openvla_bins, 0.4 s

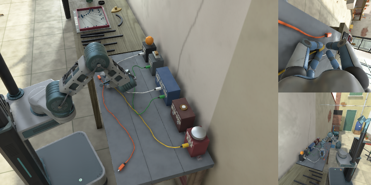R -186 -90 1445, -47 -7 88, 34 -93 11, 21, tips 0 -21 156, 19 0 156, 0 19 156, -20 0 156. Camera 990, 0 -70 -71

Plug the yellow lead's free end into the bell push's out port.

128 128 128 128 128 128 0 128 148 117 100 128 110 128 100 110 156 128 109
